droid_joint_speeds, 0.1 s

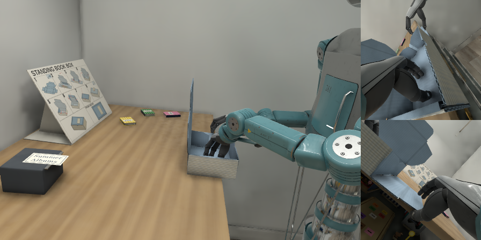R joints -15 14 -7 113 -19 -18 31, 450 -236 16, 62 3 -79, 79 3 62, 48, tips 15 15 124, 22 78 125, 4 78 125. L joints 47 25 -61 89 55 -52 -33, 498 44 18, 24 3 -97, -22 97 -3, 47, tips 14 -15 124, 21 -76 125, 4 -78 125. Torso joints 365. Base. Camera 601 870 439, 2 -95 -32, -100 -5 8

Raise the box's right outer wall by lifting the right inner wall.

[0.04, 0.17, -0.06, 0.42, 0.17, -0.45, -0.04, 0.50, 0.000, 0.000, 0.000, 0.000, 0.000, 0.000, 0.000, 0.000, 0.000, 0.00, 0.00, 0.00, 0.01, -0.01, 0.00, 0.01, 0.51, 0.012, -0.008, 0.005, 0.000, 0.000, 0.000, 0.000, 0.000, 0.000, -0.001, 0.000, 0.000, 0.00]
